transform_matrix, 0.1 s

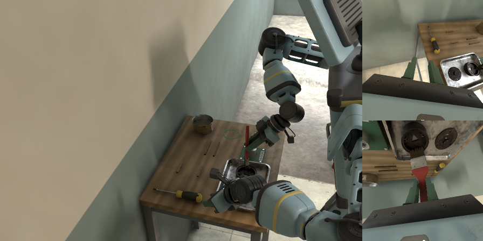R 373 53 163, 67 24 -70, -34 94 0, 19. L 438 367 179, 64 -30 -70, -42 -91 1, 30. Base. Camera 209 1133 1053, 30 -76 -57, -94 -33 -7
right matrix: -0.663 -0.340 0.667 0.373 -0.238 0.940 0.243 0.053 -0.710 0.003 -0.705 0.163; gripper: 0.019
left matrix: 0.642 -0.415 0.644 0.438 -0.289 -0.910 -0.298 0.367 0.710 0.005 -0.704 0.179; gripper: 0.030
base: 0.000 0.000 0.000

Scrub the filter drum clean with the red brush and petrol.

right matrix: -0.663 -0.340 0.667 0.374 -0.237 0.940 0.243 0.054 -0.710 0.003 -0.704 0.159; gripper: 0.000
